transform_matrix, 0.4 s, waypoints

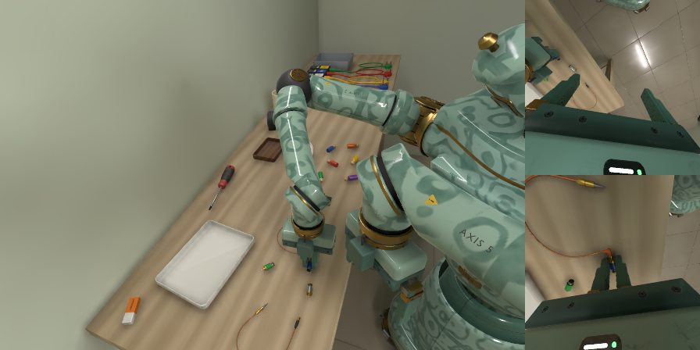R 493 -164 15, 0 0 -100, -75 66 0, 12. L 475 26 183, 0 0 -100, 0 100 0, 110. Camera 692 239 634, -22 -76 -61, -92 36 -13
right matrix: -0.663 -0.749 -0.005 0.493 -0.749 0.663 -0.001 -0.164 0.004 0.003 -1.000 0.015; gripper: 0.012
left matrix: -1.000 0.002 0.001 0.475 0.002 1.000 -0.002 0.026 -0.001 -0.002 -1.000 0.183; gripper: 0.110

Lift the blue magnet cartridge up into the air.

right matrix: -0.670 -0.742 -0.005 0.494 -0.742 0.670 0.000 -0.167 0.003 0.003 -1.000 0.040; gripper: 0.000
left matrix: -0.971 0.228 0.067 0.474 0.223 0.971 -0.081 -0.007 -0.084 -0.064 -0.994 0.178; gripper: 0.068
